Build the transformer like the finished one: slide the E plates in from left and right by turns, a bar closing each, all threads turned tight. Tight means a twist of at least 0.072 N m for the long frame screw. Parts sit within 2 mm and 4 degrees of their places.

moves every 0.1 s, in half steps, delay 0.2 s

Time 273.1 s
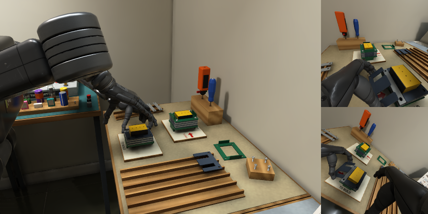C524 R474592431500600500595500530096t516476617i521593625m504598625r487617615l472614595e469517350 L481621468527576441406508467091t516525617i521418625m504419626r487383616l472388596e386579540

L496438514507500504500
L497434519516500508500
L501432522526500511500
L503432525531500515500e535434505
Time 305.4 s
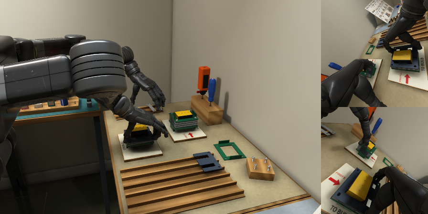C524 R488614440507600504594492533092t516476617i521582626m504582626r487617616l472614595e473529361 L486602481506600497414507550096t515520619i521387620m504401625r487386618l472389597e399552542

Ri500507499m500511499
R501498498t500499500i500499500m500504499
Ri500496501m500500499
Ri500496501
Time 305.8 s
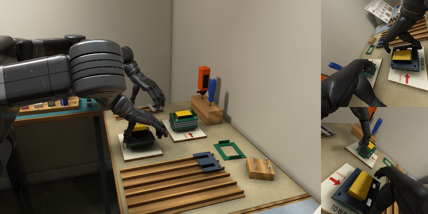C524 R488614440507600504594492533096t515476617i520597625m504599626r487617616l472614595e473529361 L486602481506600497414507550096t515520619i521387620m504401625r487386618l472389597e399552542

Rm500498500
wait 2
R503496476498502503500
R505492454495504508500e495482464
R498490440494504510500m500501500e493478451
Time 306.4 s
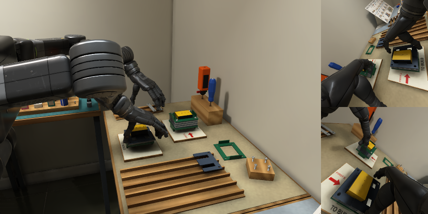C524 R488614440507600504594492533096t515475617i521593626m504597626r487617616l472614595e473529361 L486602481506600497414507550096t515520619i521387620m504401625r487386618l472389597e399552542

R481490441495504508500e491482454
R456496454e494492468
R438498468i501499500e497496486
R439500488e500500507
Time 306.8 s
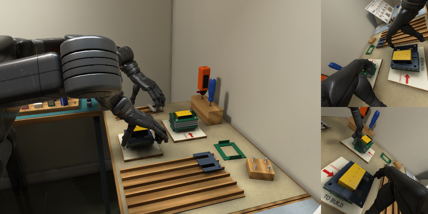C524 R487613430501600500595498530096t515475617i521594625m504598626r487617616l472614595e472526353 L486602481506600497414507550096t515520619i521387620m504401625r487386618l472389597e399552542

R456498503
R472500518
R483500527
R488498530i499500500
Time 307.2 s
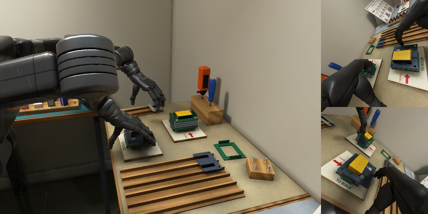C524 R477613427501600500595499530096t515475617i521593625m504598626r487617616l472614595e472526353 L485602481506600497414507550096t515520619i521387620m504401625r487386618l472389597e399552542

R489498529
R491498518
hold
R500496493i501499500
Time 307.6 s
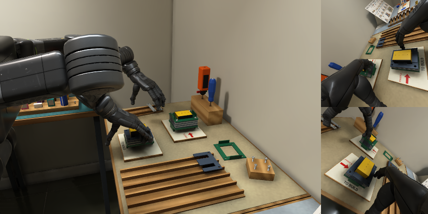C524 R474613432501600500595499530096t515475617i521593625m504598626r487617616l472614595e473527359 L486602481506600497414507550096t515520619i521387620m504401625r487386618l472389597e399552542

R503494488i502499500
R503494488i502499500
hold
Ri499501500m500501499
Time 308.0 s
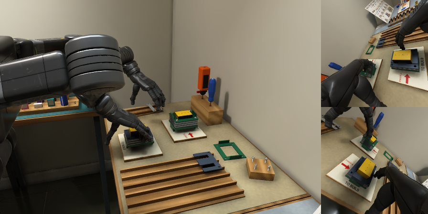C524 R474613432501600500595499530096t515475617i521593625m504598626r487617616l472614595e473527359 L486602481506600497414507550096t515520619i521387620m504401625r487386618l472389597e399552542

Ri499501500
hold
R498494499 L499492506500504500500m500485496
R499486497 L501486522500512500500
R499476497e494476494 L501480543500520500500
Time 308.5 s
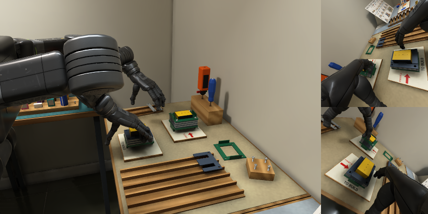C524 R474612432501600500595499530096t515475617i521593625m504599625r487617616l472614595e473527358 L486602481506600497414507550096t515520619i521387620m504401625r487386618l472389597e399552542

R499464497 L501478562500530500500
R498450496 L502476572498534499500
R498432496 L503482575499538497500
R499424497 L504490573501538498500
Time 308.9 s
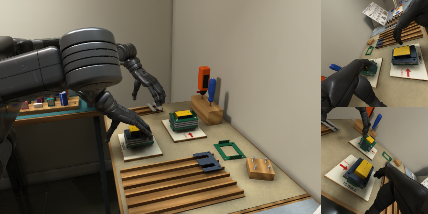C524 R474609431501600500595499530096t515475617i521593625m504599625r487617616l472614595e472523357 L486599488506600496420507560096t515520619i521387620m504386621r487386618l472389597e397552543

R498426499e480454483 L502498572501538498500
R498446499 L502514572500538500500
R498472499 L503534575502538501500
L504558569503536499500e535522477
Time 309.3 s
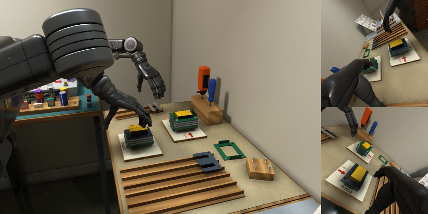C524 R474595431501600500595499530096t515475617i521593625m504599625r487617616l472614595e468515353 L487597503505600494438508578096t515520619i521387620m504386621r487386618l472389597e396554543

L503576559501532498500e538526474
R499498497 L501582548501526498500
L501572536503518499500
L500548523503512499500
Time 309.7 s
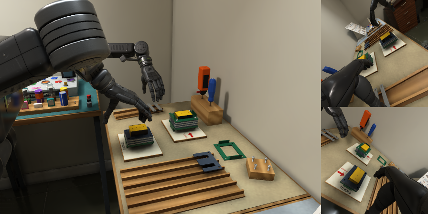C524 R474592431501600500595499530096t515475617i521593625m504599625r487617616l472614595e467513353 L487607517504600493459508591096t515520619i521387620m504386621r487386618l472389597e402558539

hold
L499504502
hold
hold
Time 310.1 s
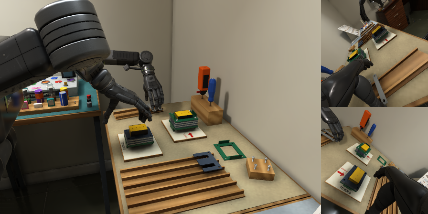C524 R474592431501600500595499530096t515475617i521593625m504599625r487617616l472614595e467513352 L488618522503600493468508594096t515520619i521387620m504386621r487386618l472389597e407563535

hold
hold
L499496497
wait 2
L499496497
hold
L498496499
Lm500510504
Lm500513503
Lm500513503
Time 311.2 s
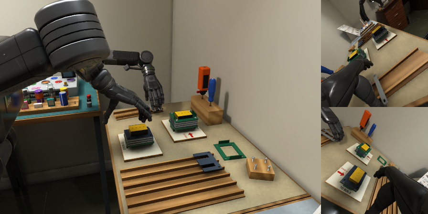C524 R474592431501600500595499530096t515475617i521593625m504599625r487617616l472614595e467513352 L488618522503600494468507594096t515520619i521387620m504386621r487386618l472389597e407563535

hold
hold
hold
hold
